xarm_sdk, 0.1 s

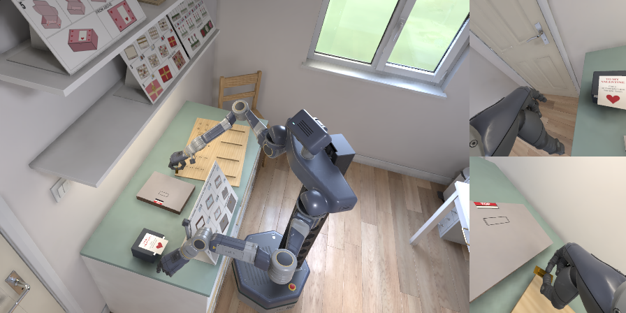R 574 -405 51, 7 -1 -100, 98 -18 7, 0, tips 17 36 107, 19 53 109, 7 45 64, -10 42 57, -22 41 52. L 664 247 192, 3 -12 -99, -98 -20 -1, 62, tips 15 6 125, 15 -99 125, 6 -43 74, -9 -40 66, -21 -39 60. Base. Camera 664 842 1422, -24 -67 -70, -97 24 9
right.set_servo_cartesian([573.8, -405.3, 51.1, 176.0, 0.1, 79.6])
right.set_gripper_position(0)
right.move_thumb(17.5, 36.2, 106.9)
right.move_index(18.8, 53.0, 108.8)
right.move_middle(6.6, 44.6, 64.0)
right.move_ring(-10.4, 41.7, 57.4)
right.move_little(-21.6, 40.8, 52.4)
left.set_servo_cartesian([664.2, 246.5, 191.5, -179.5, -7.1, -78.4])
left.set_gripper_position(552)
left.move_thumb(14.9, 5.9, 124.5)
left.move_index(15.2, -99.5, 125.3)
left.move_middle(6.4, -43.4, 74.1)
left.move_ring(-9.5, -39.7, 66.2)
left.move_little(-21.4, -38.8, 59.6)
base.move(0.0, 0.0, 0.0)

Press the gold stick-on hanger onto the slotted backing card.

right.set_servo_cartesian([587.5, -385.9, 54.3, 176.1, 0.0, 88.6])
right.move_thumb(17.8, 40.3, 105.2)
right.move_index(19.2, 48.4, 106.2)
right.move_middle(6.6, 44.7, 64.0)
right.move_ring(-10.6, 41.9, 57.1)
right.move_little(-21.2, 40.7, 52.3)
left.set_servo_cartesian([664.3, 246.4, 191.0, -179.5, -7.1, -78.4])
left.set_gripper_position(550)
left.move_thumb(15.3, 6.1, 124.6)
left.move_index(15.4, -99.7, 125.5)
left.move_middle(6.4, -44.0, 74.1)
left.move_ring(-9.5, -39.7, 66.3)
left.move_little(-21.3, -38.8, 59.6)
base.move(0.1, 0.1, 0.0)
